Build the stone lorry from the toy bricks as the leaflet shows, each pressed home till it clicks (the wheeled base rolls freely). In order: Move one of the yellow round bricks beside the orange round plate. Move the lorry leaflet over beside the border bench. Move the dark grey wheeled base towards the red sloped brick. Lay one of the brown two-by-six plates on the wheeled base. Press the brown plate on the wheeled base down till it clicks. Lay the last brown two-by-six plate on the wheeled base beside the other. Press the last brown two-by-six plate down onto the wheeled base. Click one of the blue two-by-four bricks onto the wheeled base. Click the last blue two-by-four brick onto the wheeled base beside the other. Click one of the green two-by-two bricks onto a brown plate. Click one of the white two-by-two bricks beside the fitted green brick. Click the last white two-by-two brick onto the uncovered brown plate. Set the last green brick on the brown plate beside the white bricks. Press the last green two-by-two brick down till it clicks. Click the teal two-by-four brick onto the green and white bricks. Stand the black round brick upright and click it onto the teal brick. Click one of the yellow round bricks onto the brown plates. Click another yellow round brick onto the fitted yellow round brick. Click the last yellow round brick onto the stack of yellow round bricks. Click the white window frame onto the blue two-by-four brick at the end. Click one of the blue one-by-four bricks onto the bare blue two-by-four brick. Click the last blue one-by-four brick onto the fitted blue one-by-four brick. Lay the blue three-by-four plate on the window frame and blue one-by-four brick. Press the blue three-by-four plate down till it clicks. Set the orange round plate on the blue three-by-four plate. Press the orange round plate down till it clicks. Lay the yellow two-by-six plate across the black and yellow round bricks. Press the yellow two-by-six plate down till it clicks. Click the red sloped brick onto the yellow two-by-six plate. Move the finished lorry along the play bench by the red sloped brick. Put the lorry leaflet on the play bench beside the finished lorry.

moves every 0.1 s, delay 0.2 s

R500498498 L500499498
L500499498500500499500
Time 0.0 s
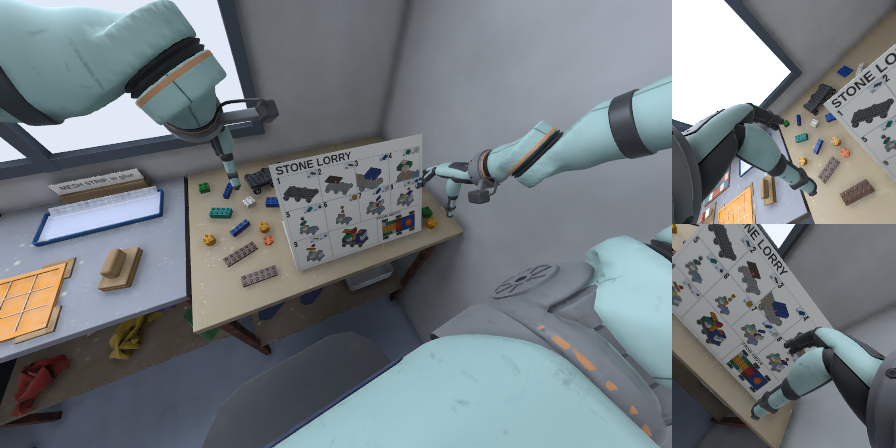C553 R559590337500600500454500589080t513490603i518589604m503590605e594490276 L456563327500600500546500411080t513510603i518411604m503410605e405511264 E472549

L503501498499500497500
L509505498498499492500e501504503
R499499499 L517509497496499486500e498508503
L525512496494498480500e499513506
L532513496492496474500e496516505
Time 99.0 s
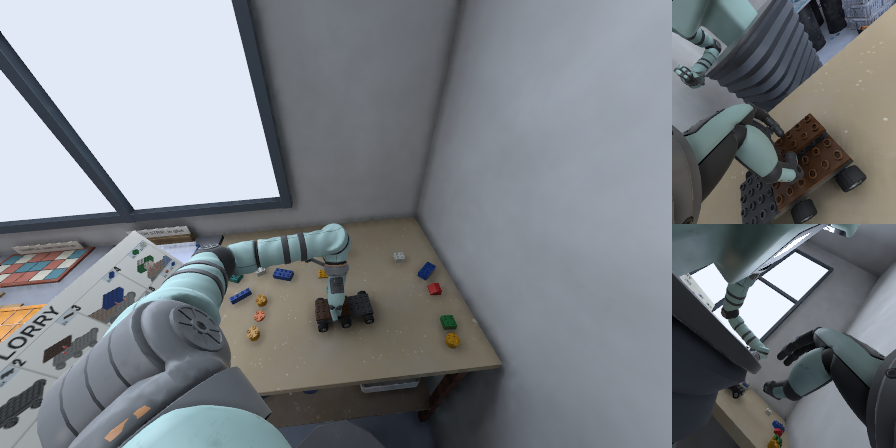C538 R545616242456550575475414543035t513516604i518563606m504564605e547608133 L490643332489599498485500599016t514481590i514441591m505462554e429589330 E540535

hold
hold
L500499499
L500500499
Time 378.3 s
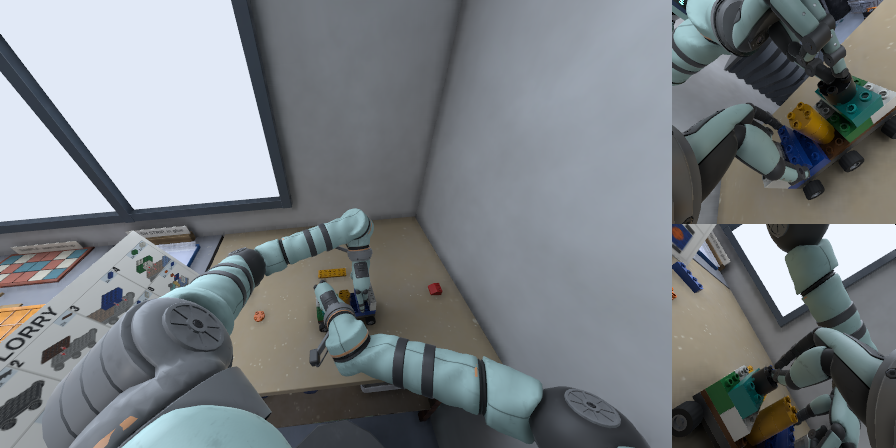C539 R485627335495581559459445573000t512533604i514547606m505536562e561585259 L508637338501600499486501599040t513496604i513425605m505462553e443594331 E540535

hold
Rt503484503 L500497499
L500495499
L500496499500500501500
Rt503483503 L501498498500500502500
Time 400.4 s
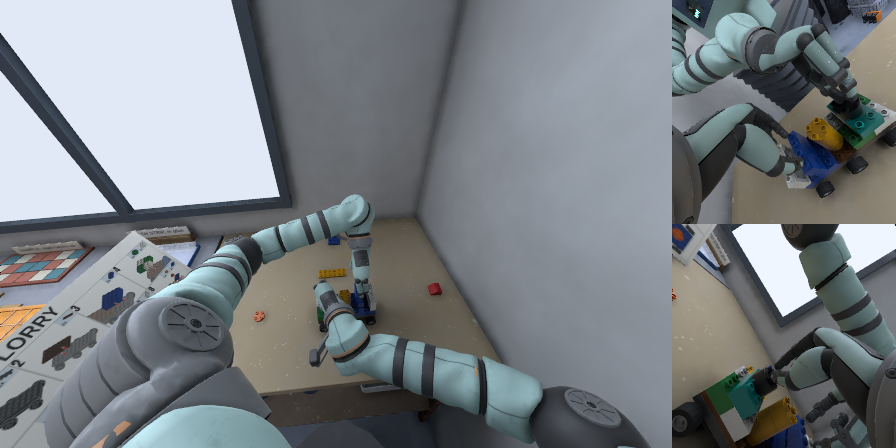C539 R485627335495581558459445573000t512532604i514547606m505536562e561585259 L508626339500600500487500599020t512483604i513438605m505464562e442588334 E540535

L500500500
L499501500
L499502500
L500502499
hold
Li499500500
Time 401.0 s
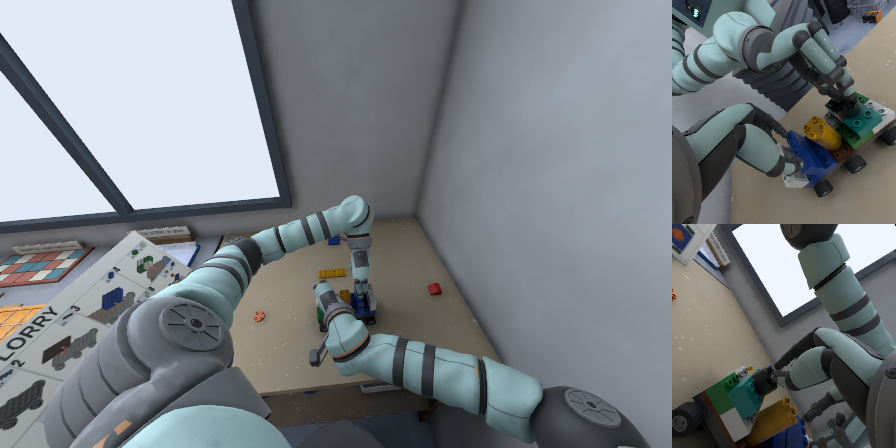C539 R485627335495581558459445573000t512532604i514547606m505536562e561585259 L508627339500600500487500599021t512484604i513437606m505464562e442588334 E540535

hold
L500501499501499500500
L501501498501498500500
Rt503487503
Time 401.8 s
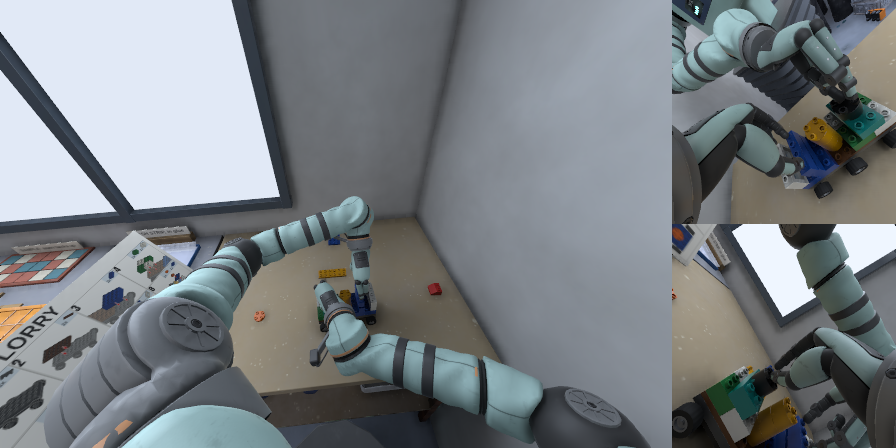C539 R486627335495581558459445573000t512532604i514547606m505536562e562585259 L508627339501600500485500599020t512484604i513439605m505464562e442589334 E540535

Li500497500
hold
L500500499
L500497499
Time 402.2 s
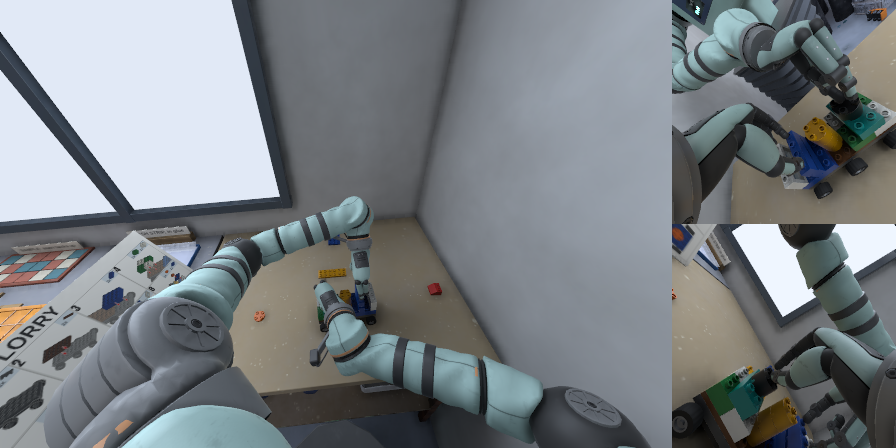C539 R486627335495581559459445573000t512532605i514547606m505536562e562585259 L508628339501600500485501599020t512484604i513438605m505464562e442589334 E540535

L500494499t500504501i499493501
L500495500501503501500t500510500i500490500
Rt503487502 L500497501500505501500t500515500i500487500
L501498501500504500500t500515500i500487500
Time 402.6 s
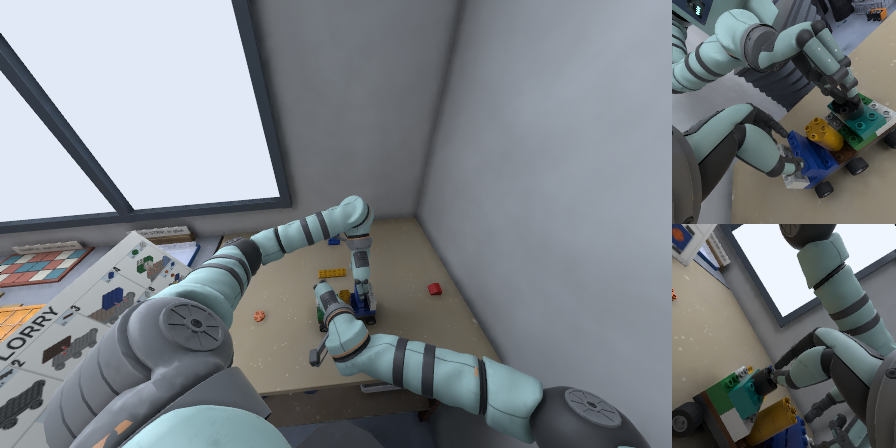C539 R485627335495581558459445573000t512532605i514547606m505536562e561585259 L508627338500600500484500599023t512485604i513435605m505464562e442588334 E540535

hold
Li500496500
hold
hold
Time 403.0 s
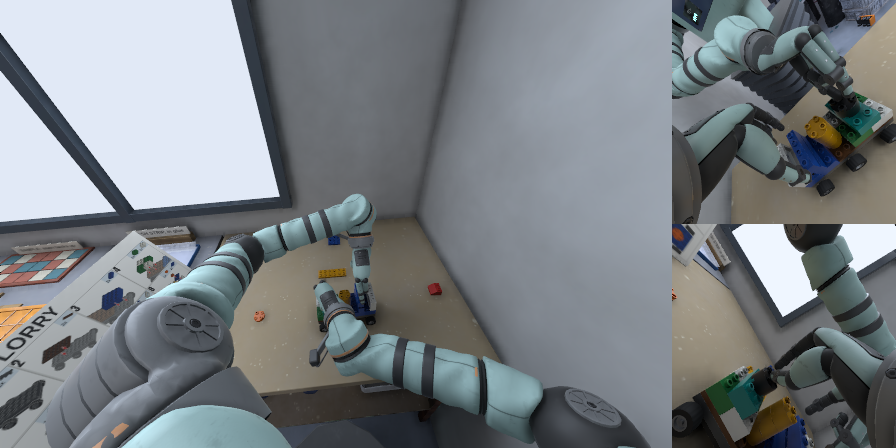C539 R485627335495581558459445573000t512532604i514547606m505536562e561585259 L508626339500600500490500599047t512501605i512419606m505464562e443587335 E540535

hold
hold
L500500499
L500505499
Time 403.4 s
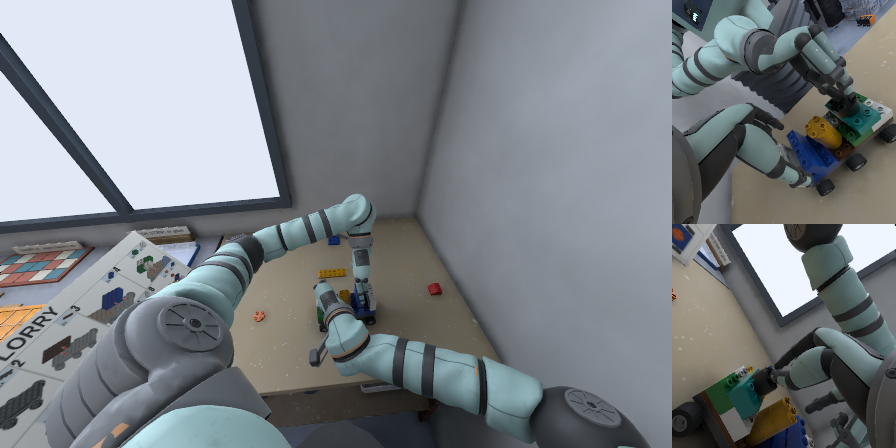C539 R485627335495581558459445573000t512532604i514547606m505536562e561585259 L508626339500600500490500599049t512503605i512418606m505464562e443587335 E540535

L500509499
Rt502486502 L500511499
L500510499
L500505498
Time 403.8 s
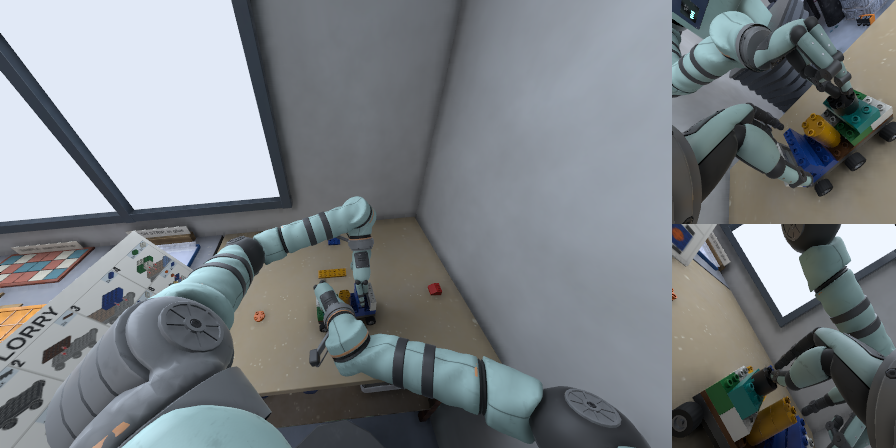C539 R485627335495581558459445573000t512532604i514547606m505536562e561585259 L508629339500600500490500599049t512503605i512418606m505464562e443589334 E540535

hold
Rt502487503 L500499499
hold
Lt500497500i500502500
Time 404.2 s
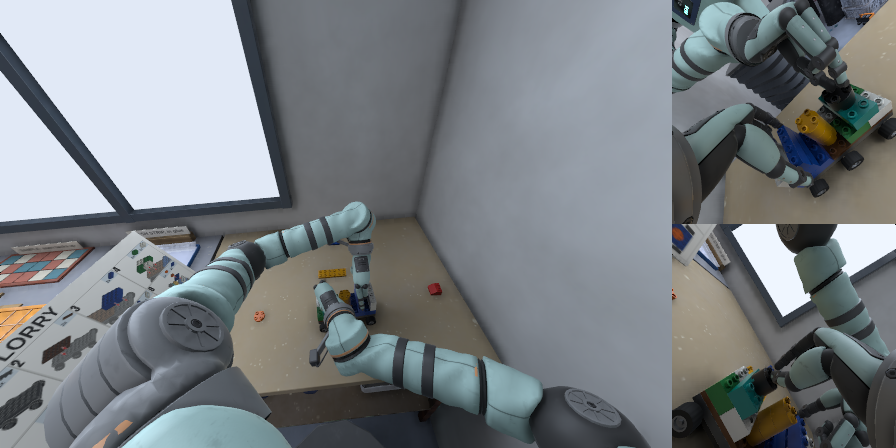C539 R485627335495581558459445573000t512531604i514547606m505536562e561585259 L508632339500600500490500599049t512503605i512418606m505464562e444591333 E540535

Lt500496500i500504500
Lt500496500
Lt500496500i500503500
Lt500496500i500503500
Li500503500
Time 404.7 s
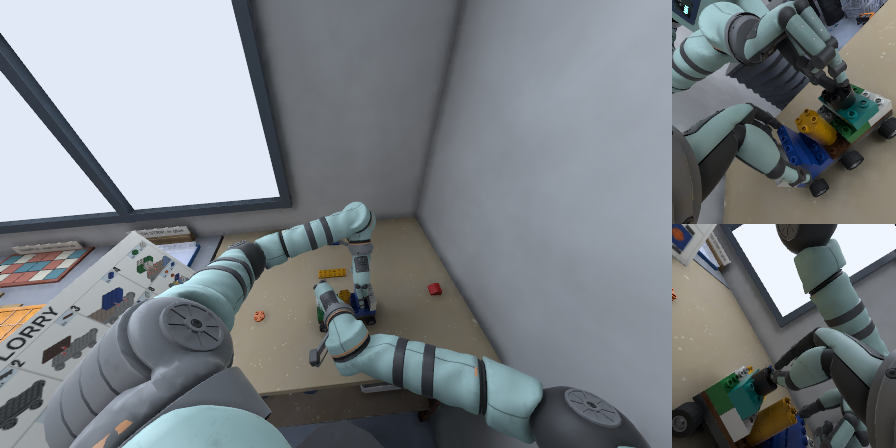C539 R485627335495581558459445573000t512532604i514547606m505536562e561585259 L508632339500600500490500599044t513499605i512422606m505464562e444591333 E540535

Lt501500500i501500500
Lt500495500i500505500m500500499
Lt501489500i501511500m500500497
Lt500486500i500513500
Lt500485500i501514500m500500497
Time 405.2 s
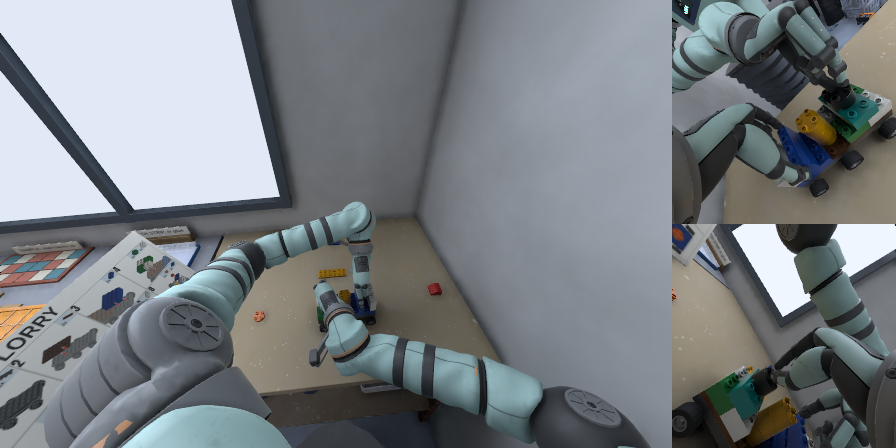C539 R485627335495581558459445573000t512532604i514547606m505536562e561585259 L508632339500600500490500599040t513497605i513424605m505464562e444591333 E540535

Li501514500m500500497
hold
Lm500500497
hold
L500498499
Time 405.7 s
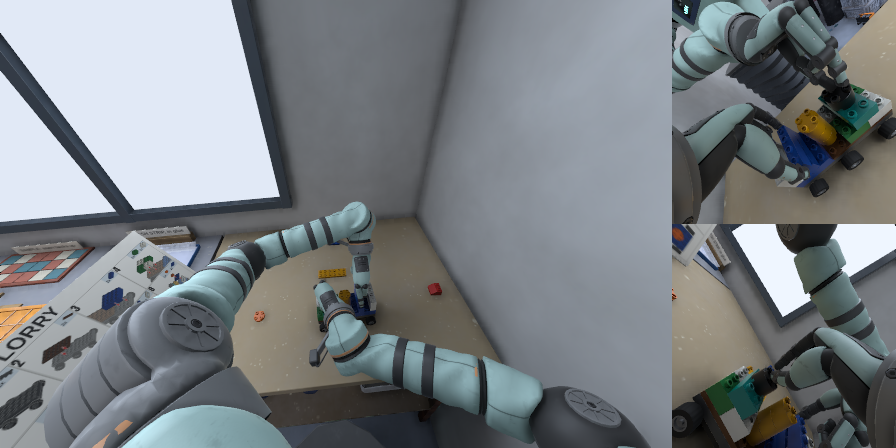C539 R485627335495581558459445573000t512532604i514547606m505536562e561585259 L508632339500600500490500599039t512496605i513425605m505464557e444591333 E540535

L500497499t501486499m500500498
L500496499500499500500
L500497498500498500500
L500499497500497500500m500499498
hold
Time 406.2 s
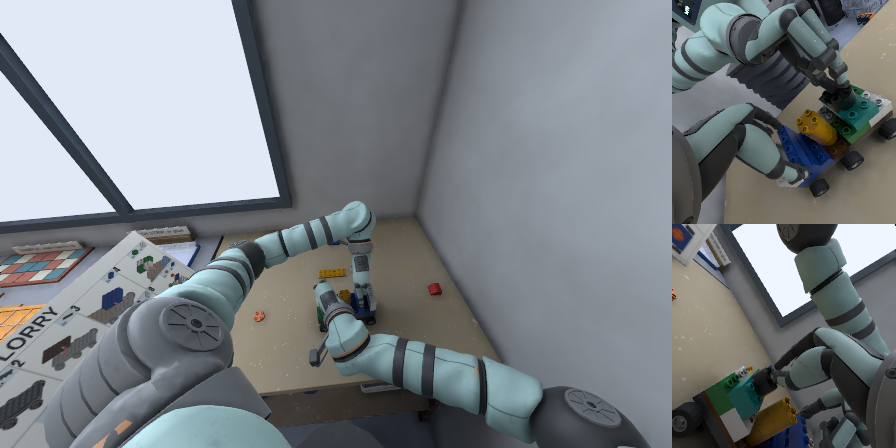C539 R485627335495581558459445573000t512532604i514547606m505536562e561585259 L508631339500600500489500599039t512496605i513425605m505463555e443590333 E540535

L500500498
L500501498
L500502499
hold
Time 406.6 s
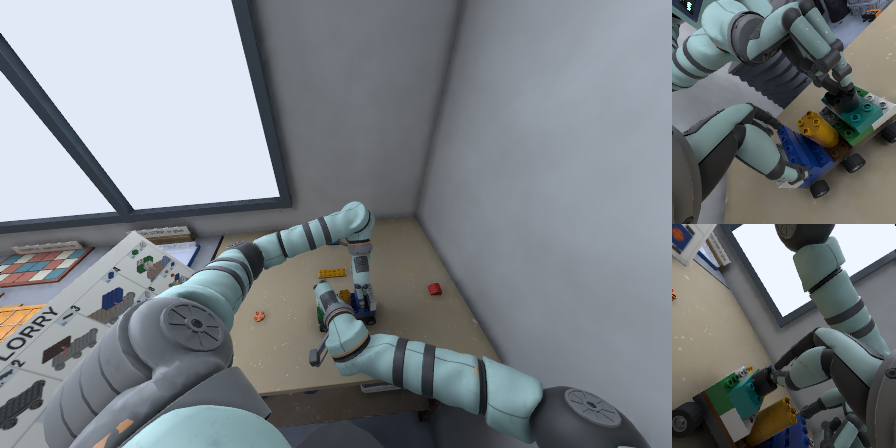C539 R485627335495581558459445573000t512532604i514547606m505536562e561585259 L508632338500600500487500599039t512496604i513425605m505462553e443591333 E540535

hold
hold
hold
hold
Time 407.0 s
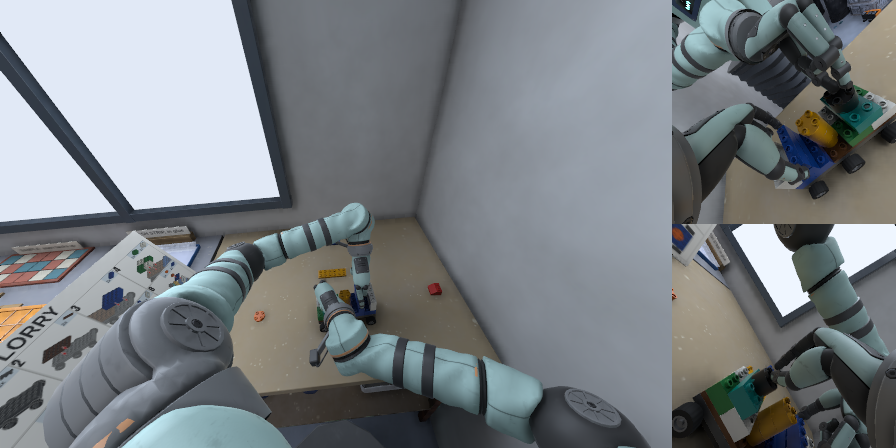C539 R485627335495581558459445573000t512532604i514547606m505536562e561585259 L508632338500600500487500599039t513496604i513425605m505462553e443591333 E540535

Rt502488502 L501501499t502483499i501518499
L501502499t503473497i502528497m500500501
L500504499t502469495i502531495e502507496
L500505499t502468495i502532495
Rt502487503 Lm500500499
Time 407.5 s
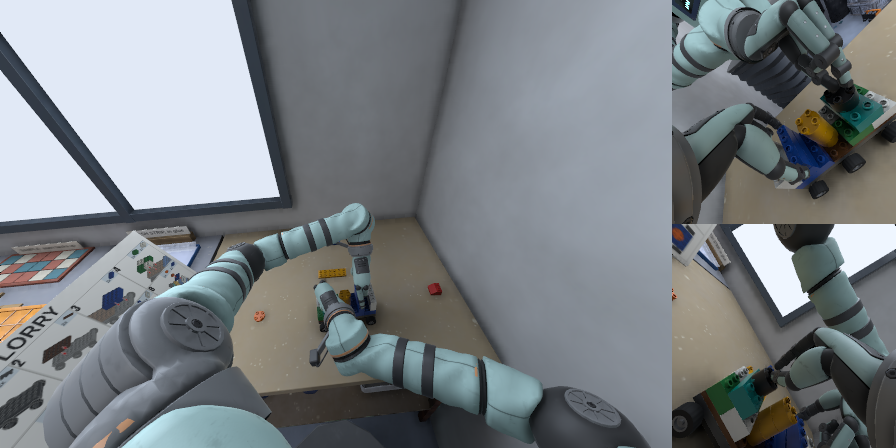C539 R485627335495581558459445573000t512532604i514547606m505536562e561585259 L508633338500600500487500599039t513495604i513425605m505462553e443591333 E540535

hold
L500503499
hold
hold
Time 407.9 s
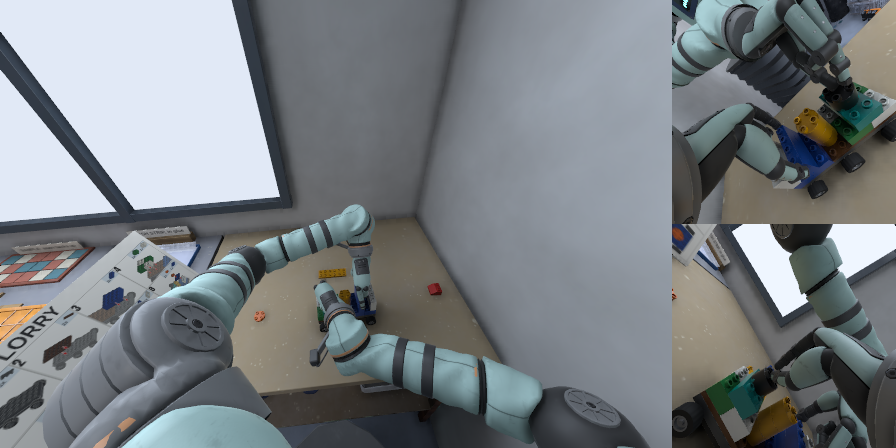C538 R486627335495581559459445573000t512532604i514547606m505536562e561585260 L509634339500600500487500599038t513495605i512425605m505462553e444593332 E540535

Rt503487502 L500501499500500500500t502474497i502526497
L500499499t501490500i501510500
Lt500501500i500499500
Lt500501500i500499500
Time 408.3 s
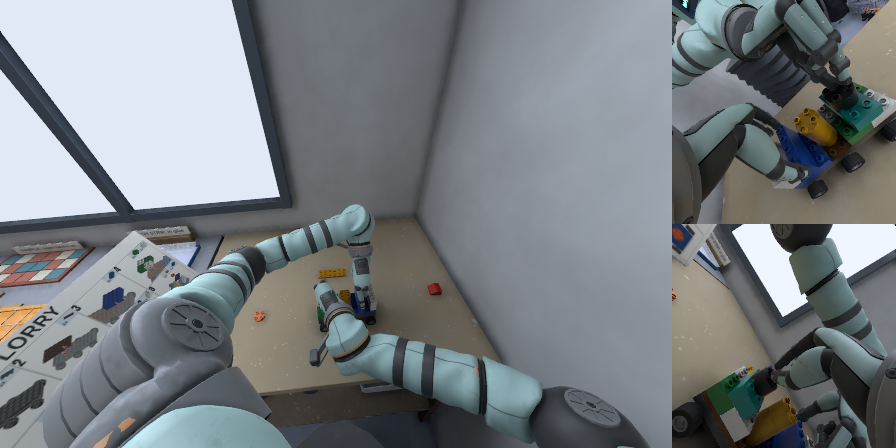C538 R486627335495581558459445573000t512532604i514547606m505536562e561585260 L509634339500600501487500599038t513495605i512425605m505463552e444593332 E540535

L500499499t500502500i500499500
Lt500502500i500499500
Lt500505500i500496500m500500501
Lt500505500i500494500m500501505
Lt500504500i500496500
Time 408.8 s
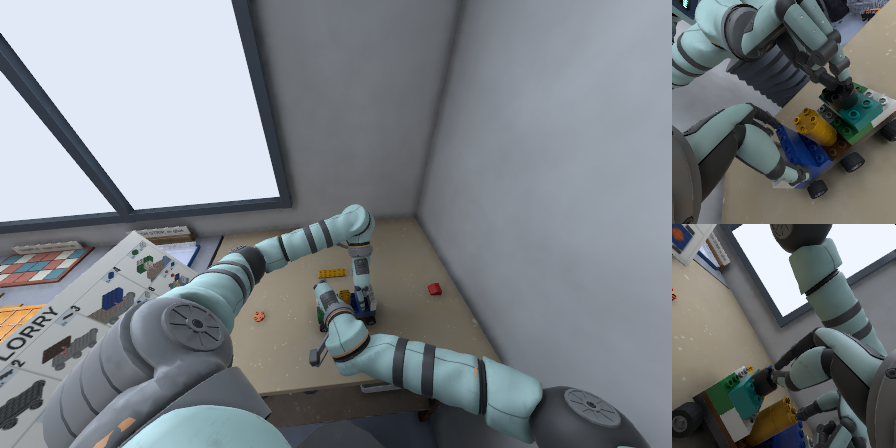C539 R485627335495581558459445573000t512532604i514547606m505536562e561585259 L508634338500600500487500599043t513498605i512422605m505463552e443593332 E540535

Lm500500505
Lm500500505
L500498499i501501500m500500505
L500493499
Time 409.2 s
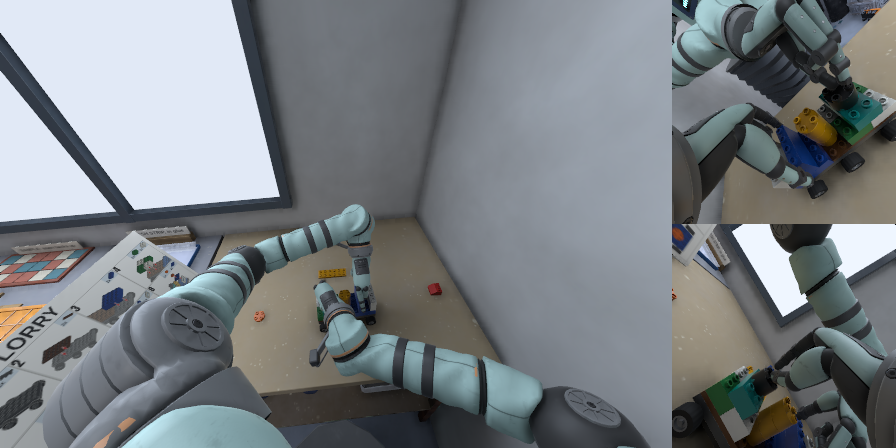C539 R485627335495581558459445573000t512532604i514547606m505536562e561585259 L508634338500600500487500599050t512503605i512417605m505463558e443593332 E540535

L500487499
L500485499
Rt503488503 L500485499
L500490499
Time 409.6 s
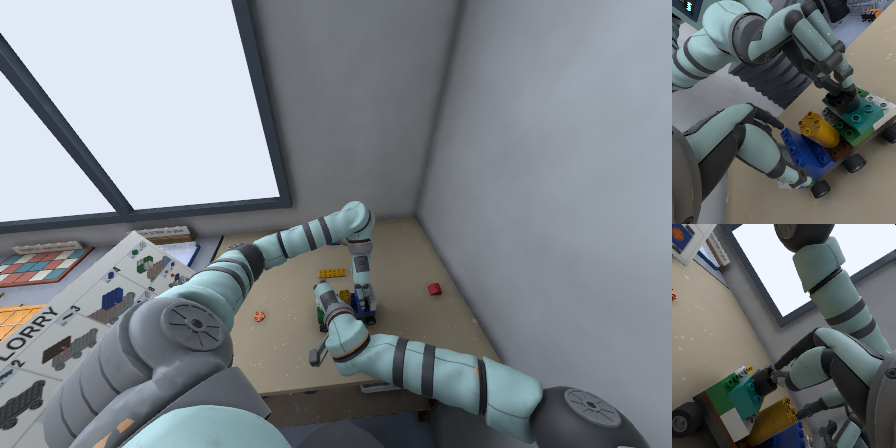C539 R485627335495581558459445573000t512532604i514547606m505536562e561585259 L508630338500600500487500599050t513503605i513418605m505463562e443591333 E540535

hold
hold
hold
Lt504498501i500497500m500500501
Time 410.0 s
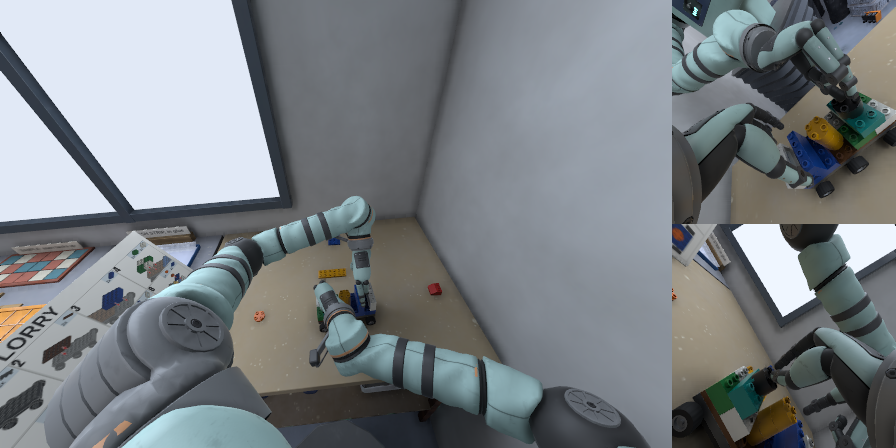C539 R485627335495581558459445573000t512532604i514547606m505536562e561585259 L508627338500600500487500599050t513503605i513418605m505463562e443589334 E540535

Lt527482500i502490497m499501513
Rt503487502 Lt546458489i505475489m498476538
Lt544438473i507469481m498432537
Lt516430461i508473480m499414512
Lt490445465m500433489
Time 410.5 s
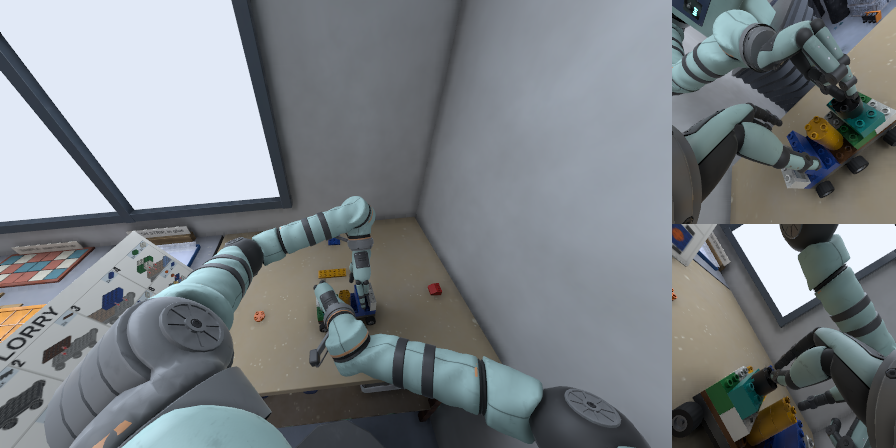C539 R485627335495581558459445573000t512532604i514547606m505536562e561585259 L508627338500600500487500599040t538488605i515407602m504463579e443589334 E540535

Lt485470481
Lt493493496i500500499m500493494
Lt497505505i495517514m500516509
Rt502487503 Lt493517511i491543523m500556513
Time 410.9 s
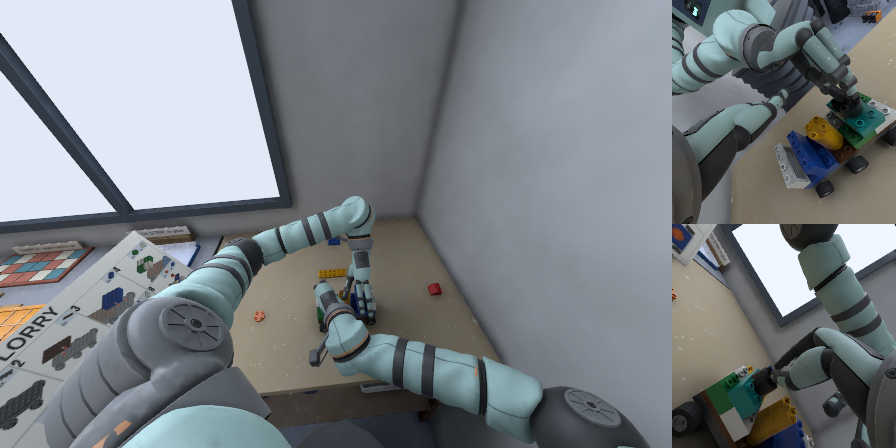C539 R485627335495581558459445573000t512532604i514547606m505536562e561585259 L508627338500600500487500599025t554417564i522382585m503377592e443589334 E540535

Lt483527510i494565517m501580486
Lt473535501i497556507m502566465
Lt474531494m502533463
Lt483520494m501508481
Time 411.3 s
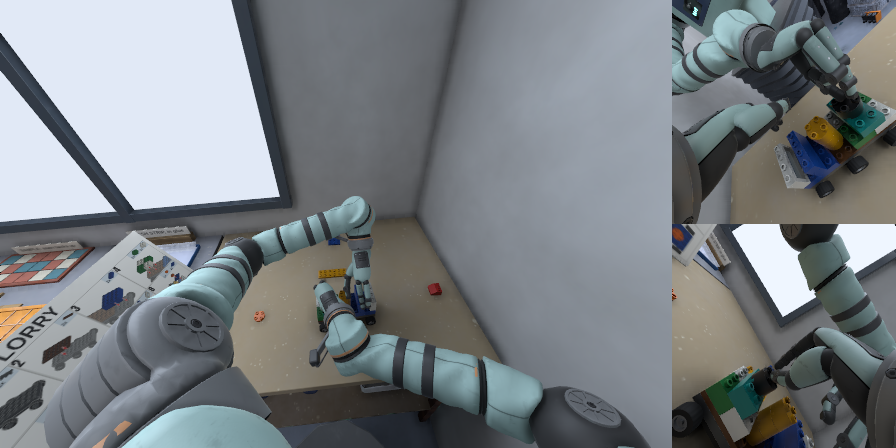C539 R485627335495581558459445573000t512532604i514547606m505536562e561585259 L508627338500600500487500599002t548426573i515410604m503413605e443589334 E540535

Li500504499m500502494
Lt496503497i500503499m500500495
R501498499t502486502 L500496500t498501499i500503499
R500491498 L500490500500499500500t499501499
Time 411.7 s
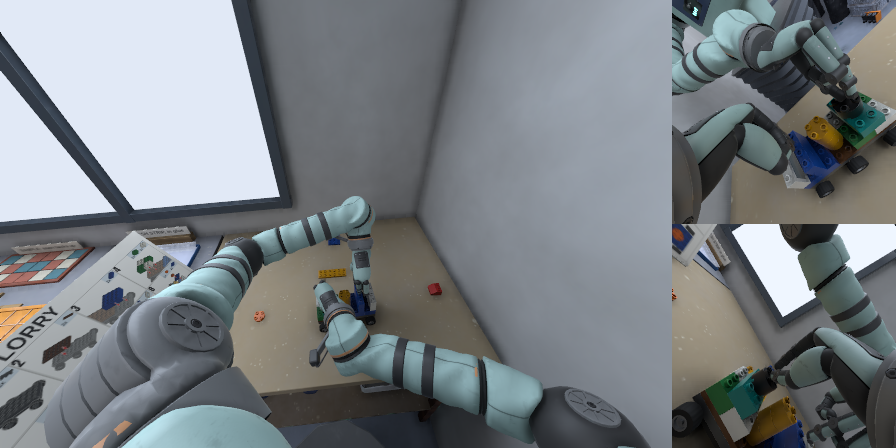C539 R485627335495581558459445573000t512532605i514547606m505536562e561585259 L508627338500600500487500599000t520461570i514455606m505463566e443589334 E540535

R500486490495500500500 L498490507500493500500t499502499i500502500
R502485476486499499500t501492501 L495495517500484500500
R504486465478498497500t500503500e516470509 L494499526500477500500
R505488459474497496500t499510499e514463510 L493501532501473500500
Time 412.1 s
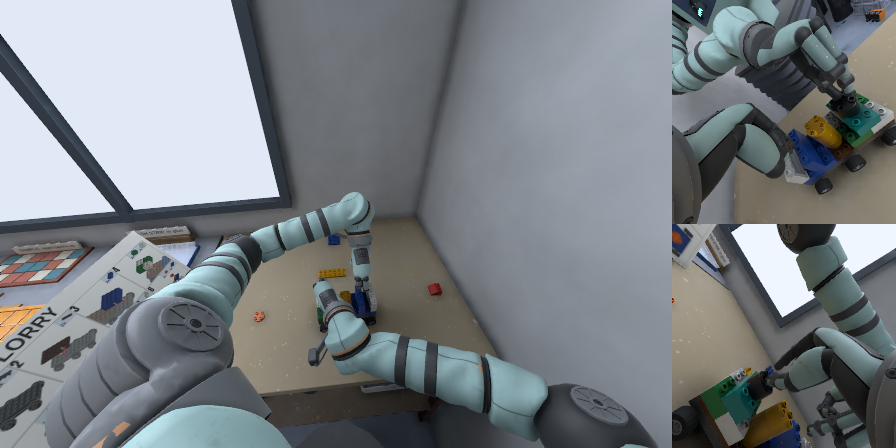C539 R485624333495583556459447575007t514522606i514547606m505536562e563583259 L508625340500600500482500598000t518462568i514458605m505463562e441587334 E540535

R504492457473496496500t499511498 L491503535501471500500
R503495460474497497500 L491503535500470500500
R503497468479498497500 L492504535500470500500
R502498479486498498500 L492504535501470500500e497506496
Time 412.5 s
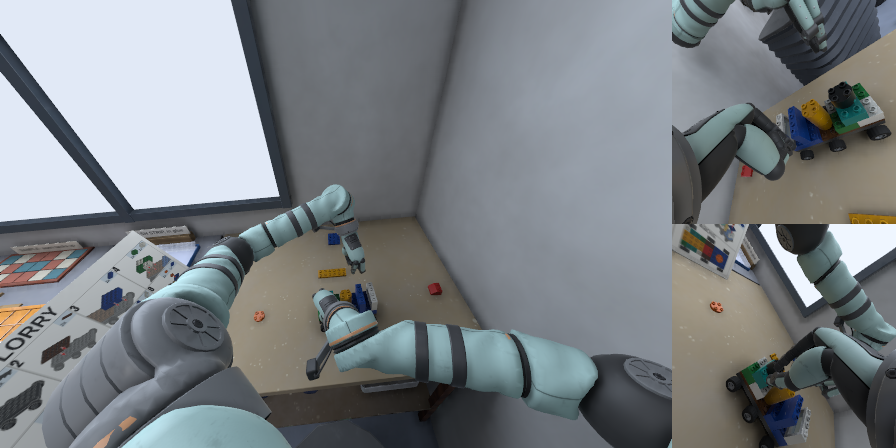C539 R487620316497597523454478586002t513527606i514547606m505536562e569570263 L505625354500600500446500584000t518463568i515461604m505463562e437587333 E540535

R501498488492499499500 L492505535501470500500
R501498494 L492506535501470500500
L492507535501470500500
L492508535501470500500
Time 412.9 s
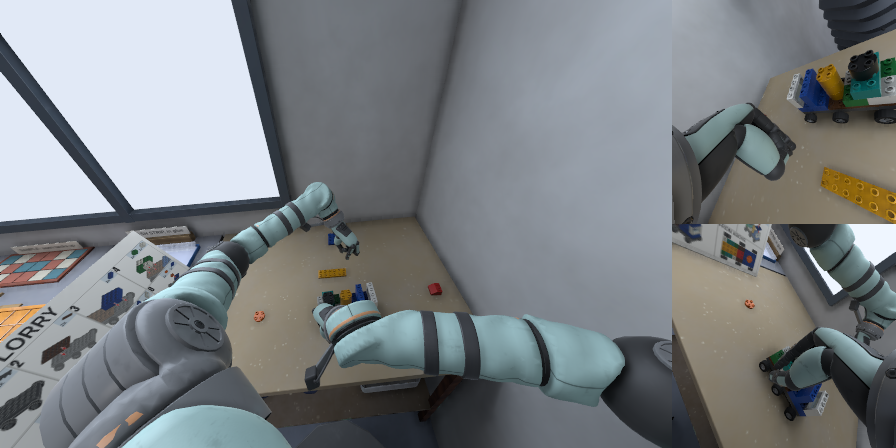C539 R488620306500600501452499587000t513531605i514547606m505536562e571564264 L501628370500600499414500552000t518463568i515461604m505463562e435589331 E540535

L492508535501470501500
L493509534501470501500
L493511534502470500500
L492512535502470500500
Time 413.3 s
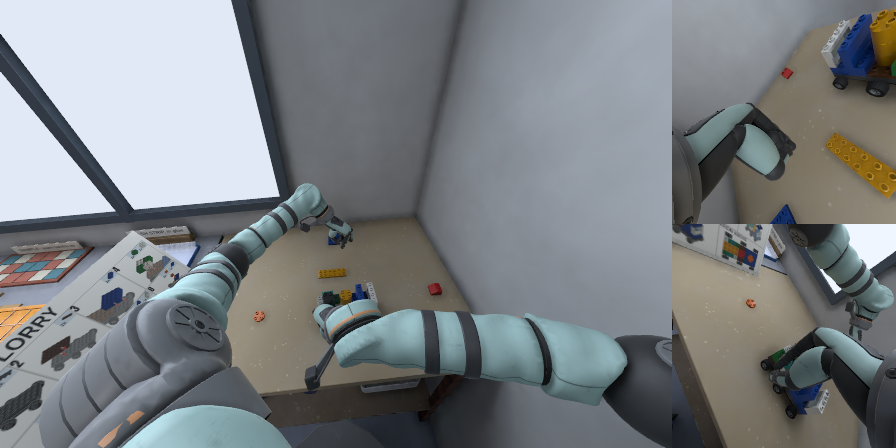C539 R488620305500600500452500587000t513531605i514547606m505536562e571563264 L498632384500600499401500514000t518463568i515461604m505463562e435590331 E540535

L492512535501470500500
L493511535501470500500
L493511533501471501500
L494510530502474501500
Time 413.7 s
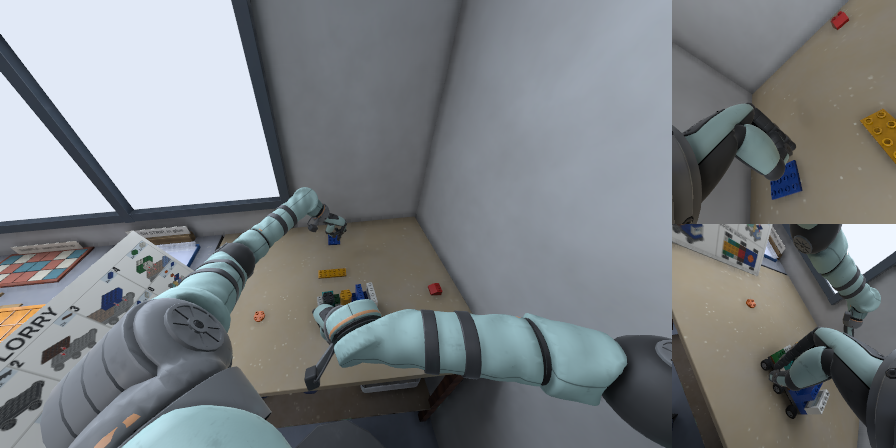C539 R488620305500600500452500587000t513531605i514547606m505536562e571563264 L494638402500600499407500464000t518463568i515461604m505463562e439590332 E540535

L495507524502479500500
L497504515501486500500
L499501507501492501500
hold
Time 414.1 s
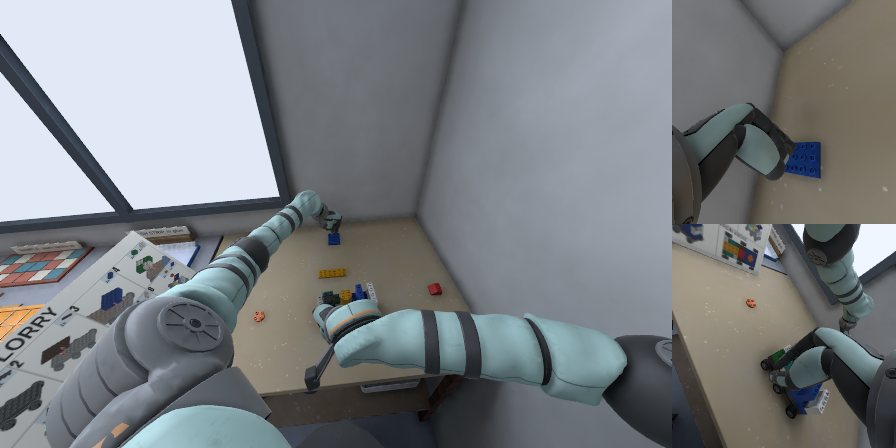C539 R488620305500600500452500587000t513531605i514547606m505536562e571563264 L491643416501600499427500431000t518463568i515461604m505463562e447588334 E540535

hold
hold
hold
hold
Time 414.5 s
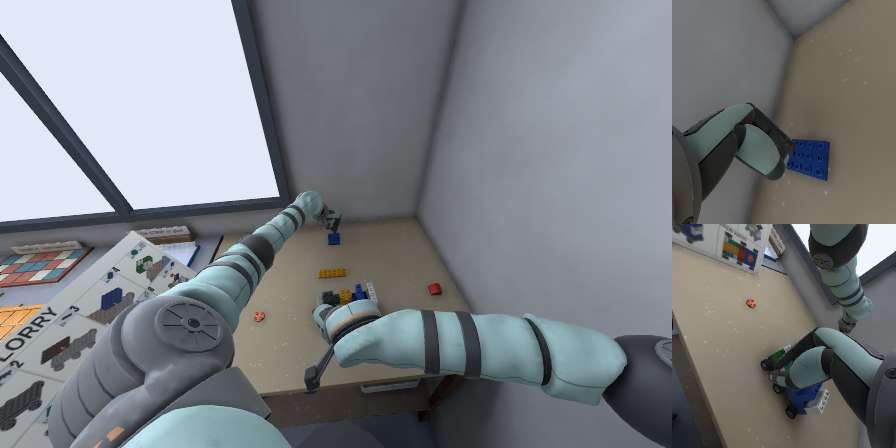C539 R488620305500600500452500587000t513531605i514547606m505536562e570563264 L491644418500600500432500426000t518463568i515461604m505463562e449588335 E540535

hold
hold
L500497497
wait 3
L501501498
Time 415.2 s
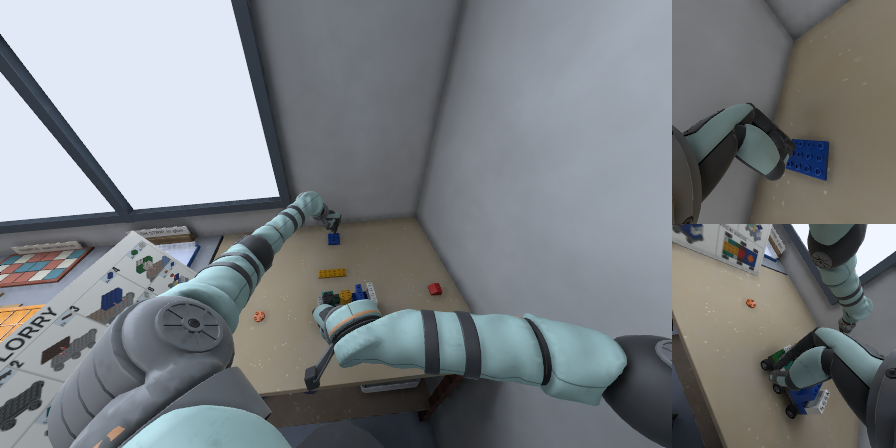C539 R488620305500600500452500587000t513531605i514547606m505536562e571563264 L491644418500600500432500426000t518463568i515461604m505463562e448588335 E540535

L501506497
L500510496
L499511497
L499509497
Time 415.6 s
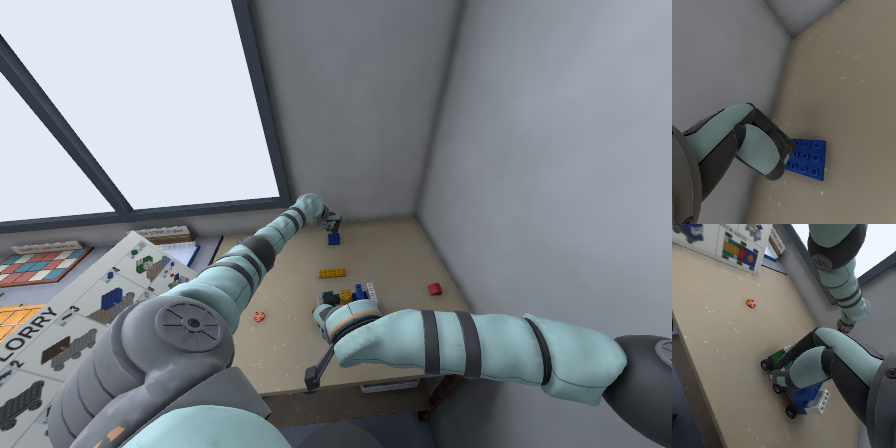C539 R488620305500600500452500587000t513531605i514547606m505536562e571563264 L491647418500600500432500427000t518463568i515461604m505463562e449588335 E540535

L501507497
hold
Li500499501
R500499499 L499500498
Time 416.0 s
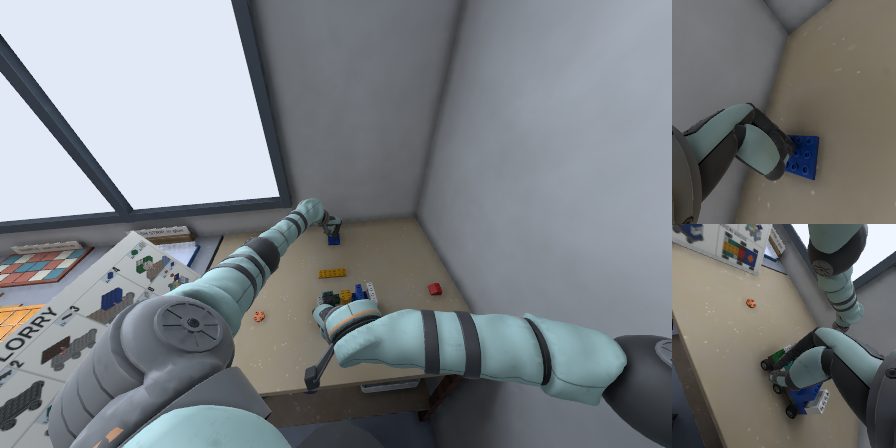C539 R488620305500600500452500587000t513531605i514547606m505536562e571564264 L491651418500600500432500427000t518463568i515462604m505463562e452589334 E540535

Li500498501
hold
Li499497501
hold
Li499496501
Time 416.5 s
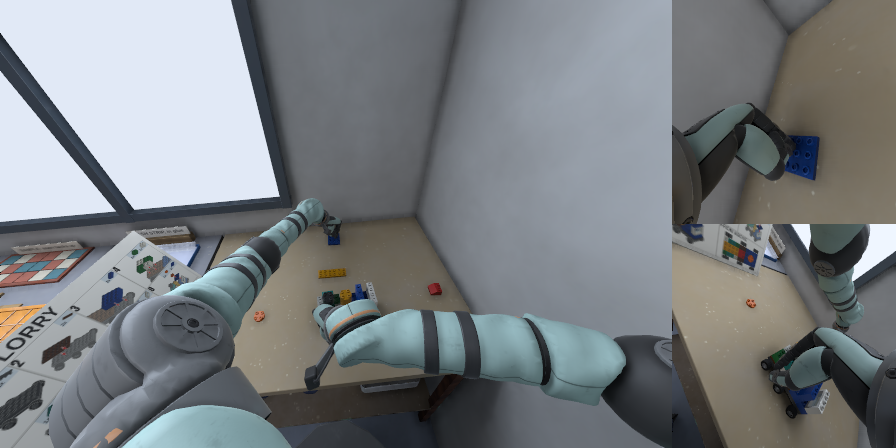C539 R488620305500600500452500587000t513531605i514547606m505536562e570564264 L491651418500600500432500427000t518463568i515462604m505463562e452589335 E540535

L500500497
L500500495
L499499492
L499499485i499495501
L500499478
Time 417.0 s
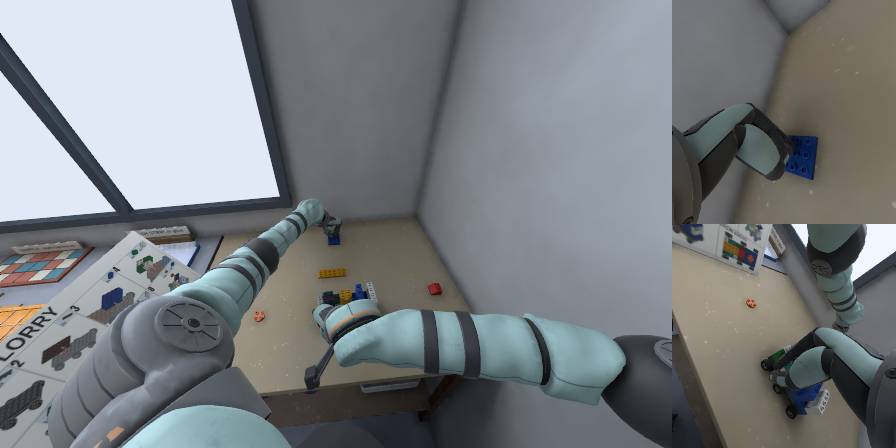C539 R488620305500600500452500587000t513531605i514547606m505536562e570564264 L491651417500600500432500427000t518463568i515461604m505463562e451590334 E540535

L500499475
L500499474i499495502
L500500473
L500500473
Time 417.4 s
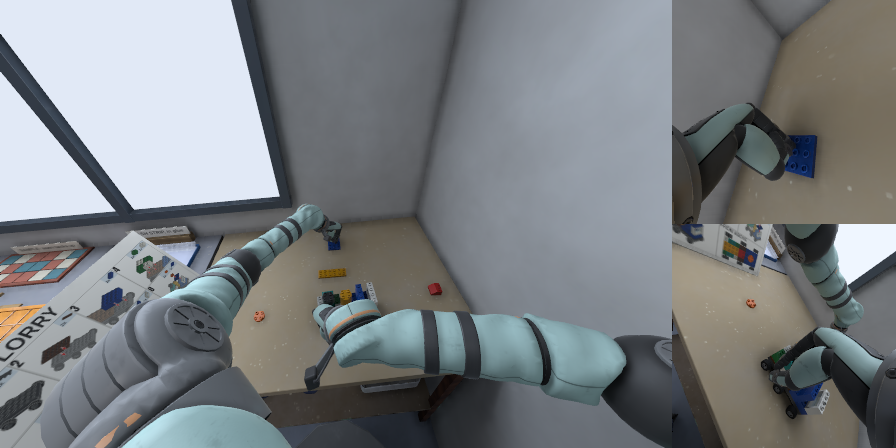C539 R488620305500600500452500587000t513531605i514547606m505536562e570564264 L491651410500600500432500426000t518463568i515460604m505463562e441594330 E540535

L500501474
L500501477i500499500
L500501483
L500501488i500501500
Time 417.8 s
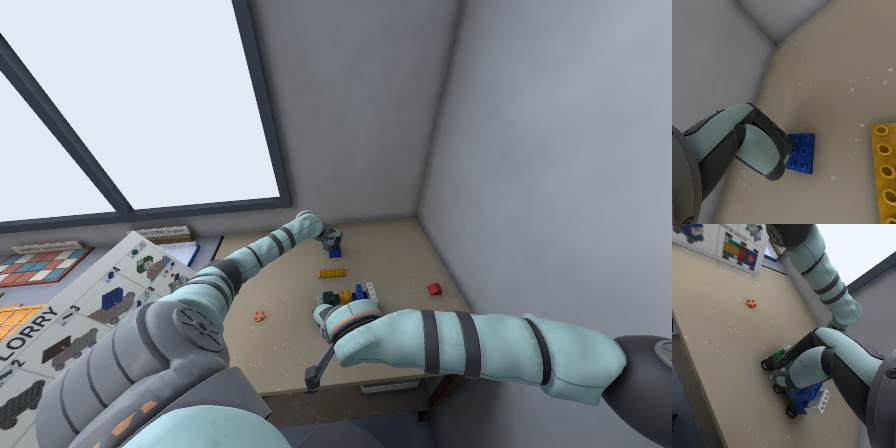C539 R488620305500600500452500587000t513531605i514547606m505536562e571564264 L491650399500600501432500426000t518463568i514455606m505463562e431596325 E540535

L500497493i500502500
L499492496i500503499
L500483498i501505499
L500478498
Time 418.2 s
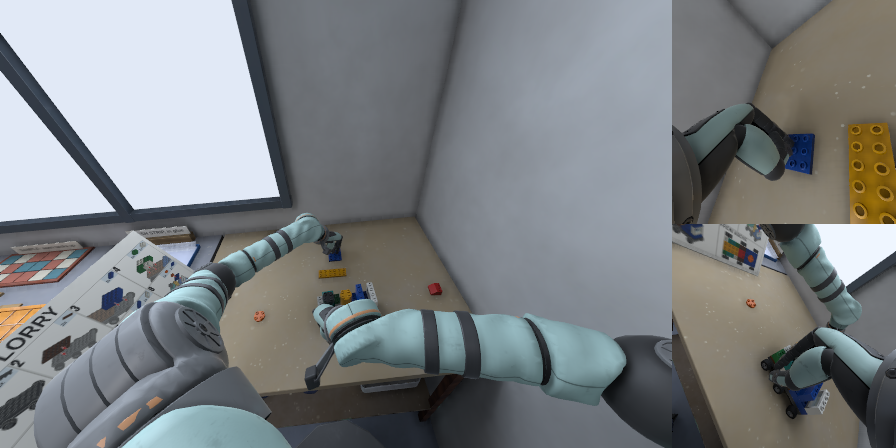C539 R488620305500600500452500587000t513531605i514547606m505536562e571564264 L491650395500600500432500427000t518463568i514456606m505463562e427597323 E540535

L500480498
L500486499
L500492499
hold
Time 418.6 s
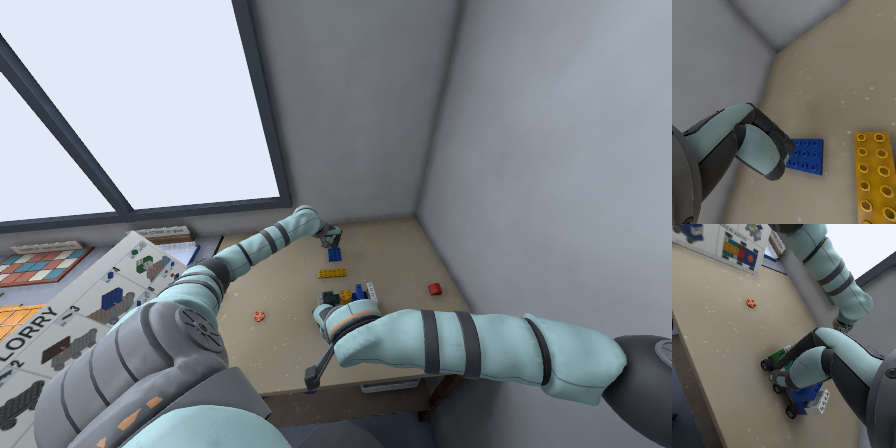C539 R488620305500600500452500587000t513531605i514547606m505536562e571564264 L491643394500600500432500427000t518463568i515460605m505463562e425594324 E540535

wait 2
Lt500499506i499493502
Lt498507525i498477504
Lt496527536i498464502
Lt495543529i499464499
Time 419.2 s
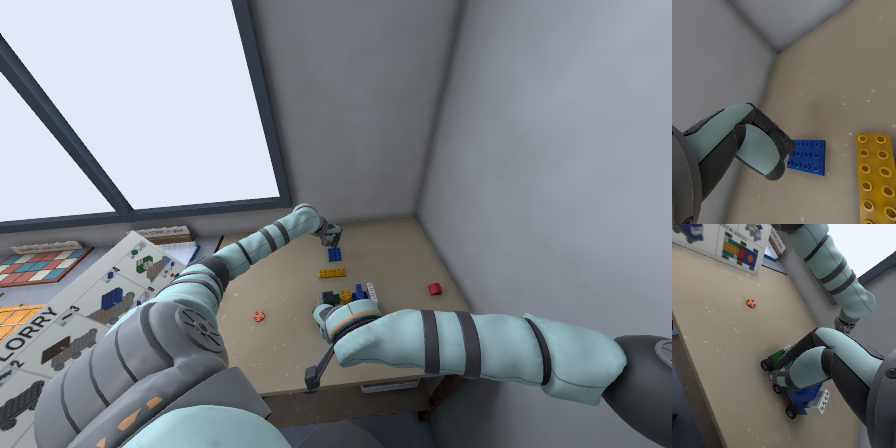C539 R488620305500600500452500587000t513531605i514547606m505536562e571564264 L491641394500600500432500427000t518463569i514459605m505463562e425593325 E540535

Lt497539513i500472495
Lt498525500
Lt499511497
hold
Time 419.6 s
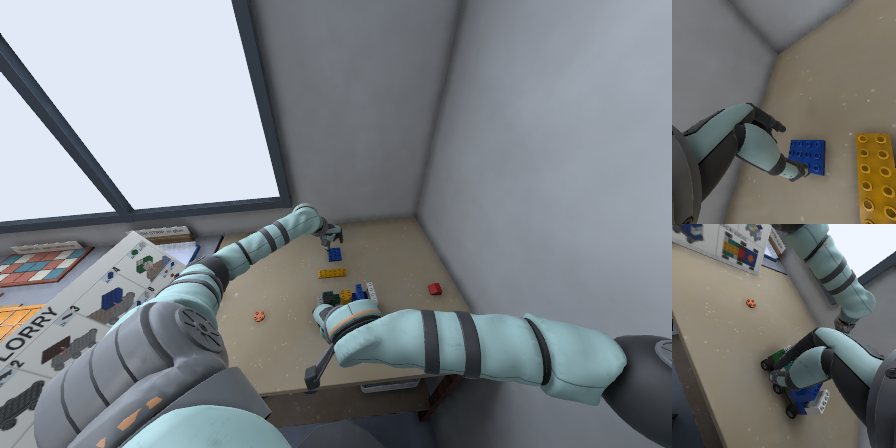C539 R488620305500600500452500587000t513531605i514547606m505536562e571564264 L491641394500600500432500427037t514493606i513423607m505463562e425593325 E540535

hold
R501493499 L500499499500503500500t501493500i500504499
R502488499500503500500 L500500500501508499500t501488497i500510493
R507488499500511500500 L500502500501515500500t500484490i500512491
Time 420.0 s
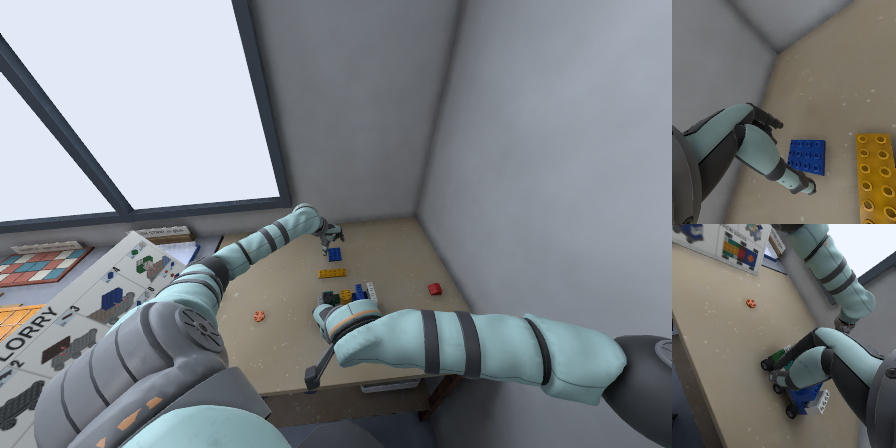C539 R488620305500600500452500587000t513531605i514547606m505536562e571564264 L491641394500600500432500427057t512509603i513415605m505463562e425593325 E540535

R513489500500519500500 L499505500500521500500t500488491i500508491
R518491501500524500500 L498507501500526500500t500493498i500505500m500500499
R520492500500527500500 L499507501500529500500t500500498i500500498m500501500
R521493500500529499500 L499507501500528500500t500498499i500502499m500501500
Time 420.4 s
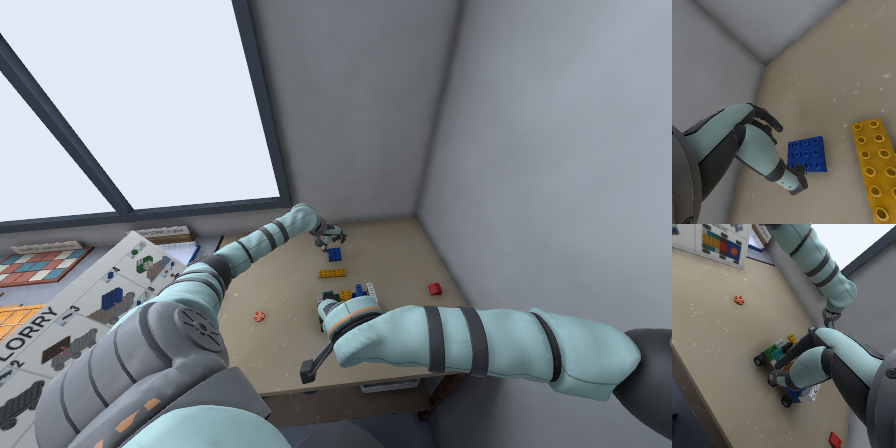C539 R491616305500600500462500592000t513531605i514547606m505536562e571560264 L491643395500600500421500439037t513495598i513427598m505463562e426593326 E540535

R520495500500529499500 L499505501500525500500t500490497i501509497m500500498
R518496500500526499500 L500503499500518500500t500501498i500499498m500499500
R515496500500522500500 L500501499501511500500t500501500i500499499
R511497499500516500500 L499499499501505501500t500496500i500504499m500500499
